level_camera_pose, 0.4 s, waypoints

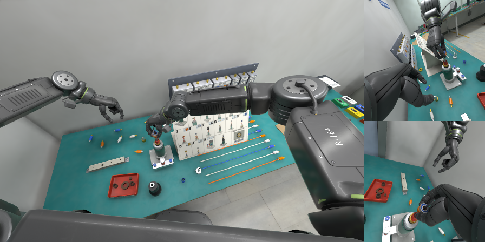R -111 483 302, -7 98 -19, -91 1 41, 14, tips 13 25 104, 19 51 105, 5 53 105, -9 36 47, -18 35 43. L -277 444 359, 13 96 -26, -90 1 -44, 17, tips 13 -19 104, 13 -60 105, 6 -36 62, -9 -34 55, -18 -33 50. Base. Head 4 52. Camera 700, 0 79 61, 100 0 0
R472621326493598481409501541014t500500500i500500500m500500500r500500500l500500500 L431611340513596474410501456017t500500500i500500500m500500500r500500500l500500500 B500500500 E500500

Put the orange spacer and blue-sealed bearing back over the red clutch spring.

R472624325492597479409502541000t503525490i498490496m500488495l501499501 Li500501500
